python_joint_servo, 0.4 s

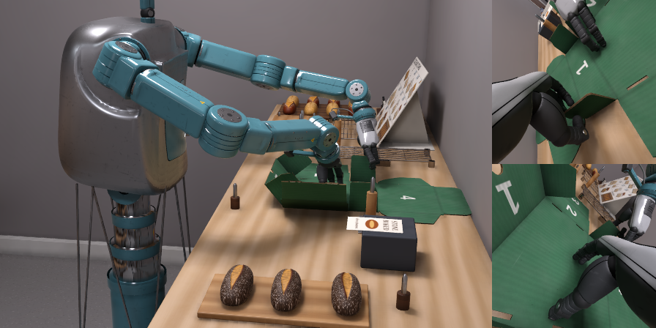R joints 70 21 -77 71 84 -50 -36, 555 -35 15, 7 -1 -100, 26 97 1, 93, tips 15 -7 124, 21 100 125, 4 101 124. L joints 78 12 -68 30 95 -60 -77, 666 140 45, 20 9 -98, -20 98 5, 11, tips 17 -28 106, 17 -66 108, 6 -43 74. Torso joints 316. Base. Camera 589 -1724 593, -15 95 -28, 99 15 0
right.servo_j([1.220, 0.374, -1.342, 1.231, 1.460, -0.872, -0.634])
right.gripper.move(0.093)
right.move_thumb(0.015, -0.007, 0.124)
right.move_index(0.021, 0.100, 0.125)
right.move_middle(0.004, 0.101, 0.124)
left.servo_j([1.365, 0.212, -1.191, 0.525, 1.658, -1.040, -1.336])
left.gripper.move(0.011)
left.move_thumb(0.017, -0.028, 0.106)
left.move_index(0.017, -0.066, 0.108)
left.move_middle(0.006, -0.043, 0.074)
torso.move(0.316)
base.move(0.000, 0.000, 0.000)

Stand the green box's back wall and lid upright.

right.servo_j([1.202, 0.366, -1.348, 1.208, 1.461, -0.866, -0.642])
right.gripper.move(0.078)
right.move_thumb(0.023, -0.001, 0.126)
right.move_index(0.021, 0.101, 0.126)
right.move_middle(0.004, 0.100, 0.126)
left.servo_j([1.370, 0.199, -1.187, 0.496, 1.663, -1.043, -1.353])
left.gripper.move(0.004)
left.move_thumb(0.017, -0.032, 0.106)
left.move_index(0.018, -0.058, 0.108)
left.move_middle(0.005, -0.044, 0.074)
